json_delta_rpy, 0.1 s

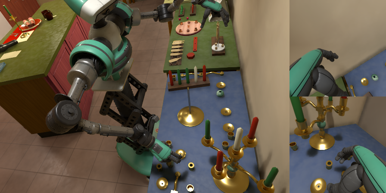R 354 -395 129, 34 34 -88, 71 -70 0, 62, tips 15 9 124, 24 85 125, 6 85 125, -10 40 66, -21 39 59. L 545 152 477, 0 0 -100, -100 0 0, 96, tips 15 12 123, 24 -105 124, 6 -106 125, -10 -40 66, -21 -39 60. Base. Camera 503 -862 1022, -29 65 -70, 96 20 -22

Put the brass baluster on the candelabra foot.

{"right": {"position": {"x": -3.6, "y": 0.3, "z": -3.2}, "rotation": {"roll": -0.3, "pitch": 0.4, "yaw": -0.5}}}
